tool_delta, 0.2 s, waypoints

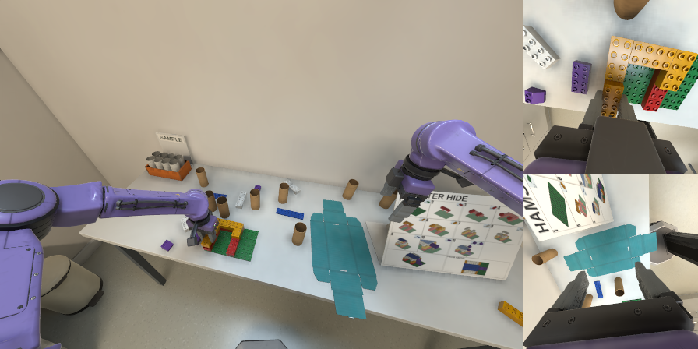R 365 410 321, 0 100 0, -23 0 -97, 83. L -207 657 356, 0 100 0, 97 0 -23, 30. Base. Camera 717, 0 68 74, 100 0 0

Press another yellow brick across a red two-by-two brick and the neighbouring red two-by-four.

R499500500500499501500 L502500508500500501490 B500500500
